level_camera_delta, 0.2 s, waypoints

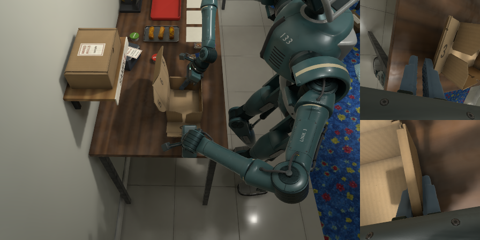R -7 1053 861, -54 83 -12, 3 16 99, 9. L 5 964 518, -12 87 47, 1 -47 88, 10. Base. Camera 1078, -1 84 54, 100 2 0

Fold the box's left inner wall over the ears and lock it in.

R499501497508499501495 L501493526500500500501 B500500500
